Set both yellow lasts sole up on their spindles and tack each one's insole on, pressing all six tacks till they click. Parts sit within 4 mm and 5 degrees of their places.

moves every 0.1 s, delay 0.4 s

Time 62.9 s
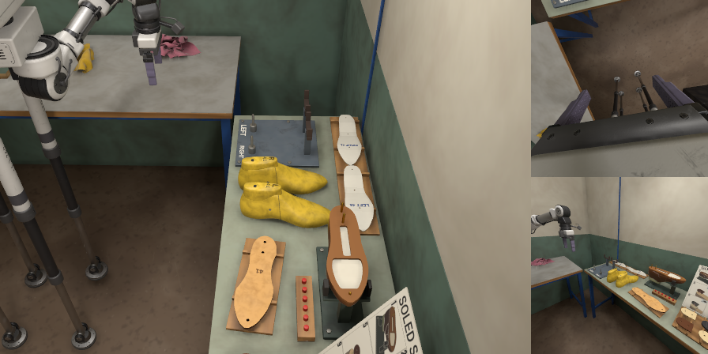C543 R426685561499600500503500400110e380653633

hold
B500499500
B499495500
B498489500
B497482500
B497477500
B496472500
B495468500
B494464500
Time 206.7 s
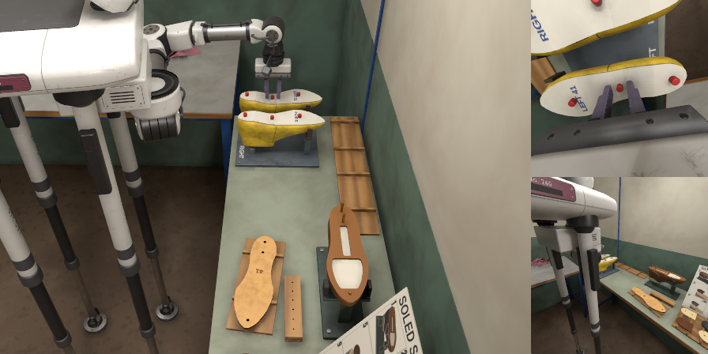C543 R510728594500600500400500503026e420680597

R481466470500500500540e483464488
R482468471499500500540e486473489
R485474477499500500527
R489482484
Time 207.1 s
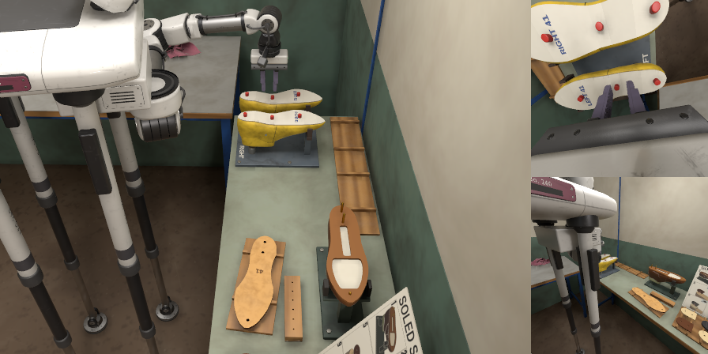C543 R506716588500600500400500503026e417673596

R494490490
hold
R500499499
hold
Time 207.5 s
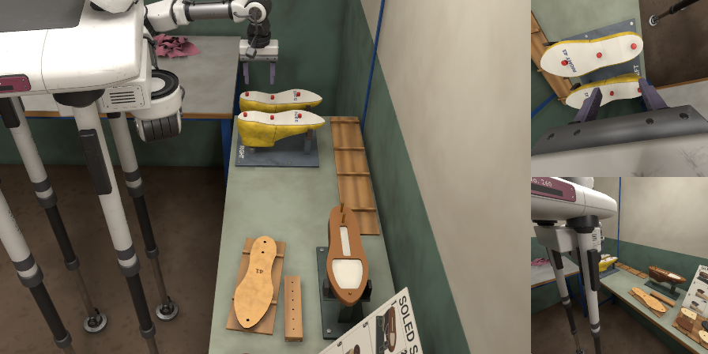C543 R499703577501600500400501503070e411662592

hold
hold
hold
hold
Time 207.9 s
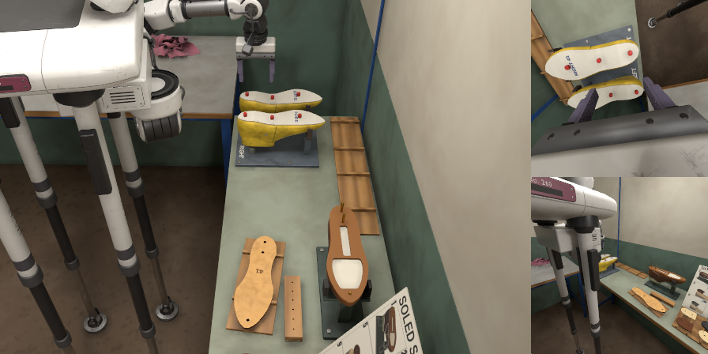C543 R497701575501600500400501503080e410661591

hold
hold
hold
hold
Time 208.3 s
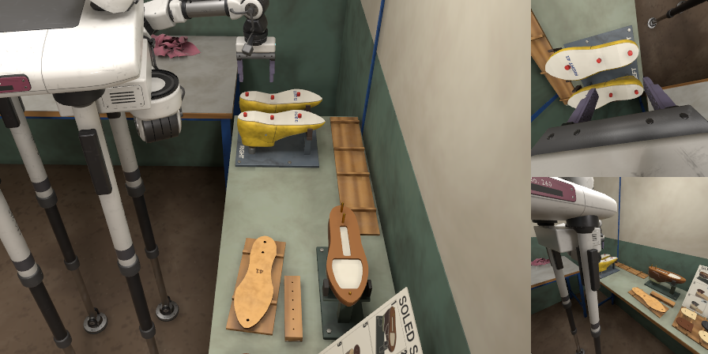C543 R497700575501600500400501503080e410661591

hold
hold
hold
hold
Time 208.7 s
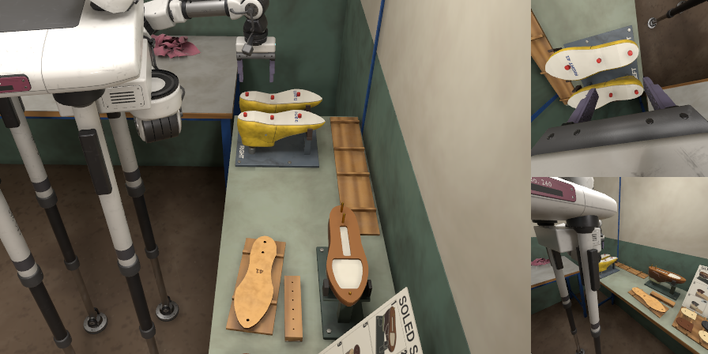C543 R497700575501600500400501503080e410661591

done
